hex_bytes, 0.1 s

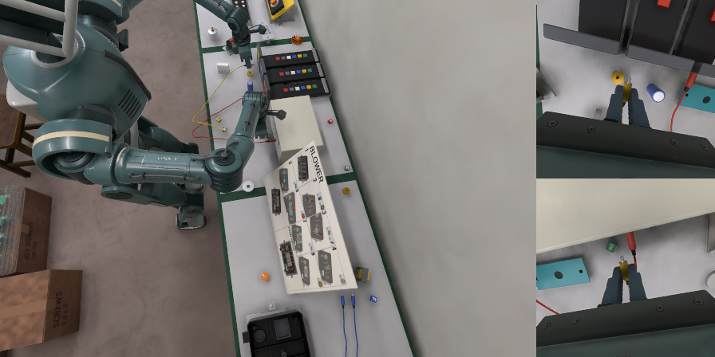R 3 875 515, 12 99 3, 19 1 -98, 11. L -56 860 848, 14 99 3, 18 0 -98, 10. Base. Camera 948, 3 94 35, 100 -3 0

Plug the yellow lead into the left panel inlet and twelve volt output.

8027ED80B800800800FEE8017EF81281B7EF7E7FFF800800800
